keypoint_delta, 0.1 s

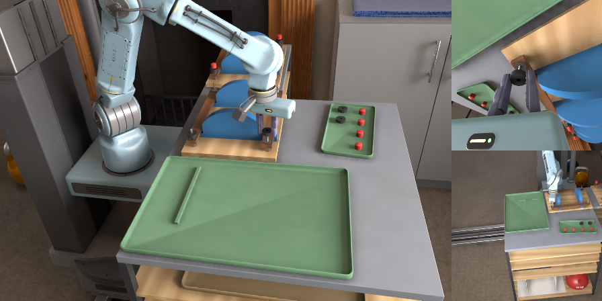R 56 574 895, 0 100 0, -90 0 45, 25. Base. Camera 654, -4 58 82, 100 6 0

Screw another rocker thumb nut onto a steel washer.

R500504499478501512522501490 B500500500
